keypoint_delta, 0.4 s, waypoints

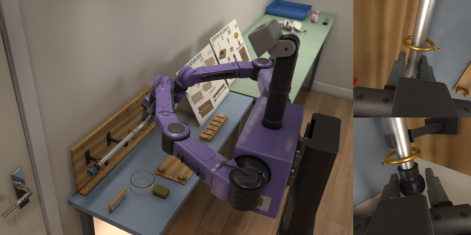R -18 933 1515, -48 84 24, -75 -54 38, 46. L -94 927 1359, -33 93 16, 82 37 -43, 24. Base. Camera 1073, 2 55 83, 100 -4 0

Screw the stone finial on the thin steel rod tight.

R518493491473490513482477509 L500500500500500500500500500 B500500500
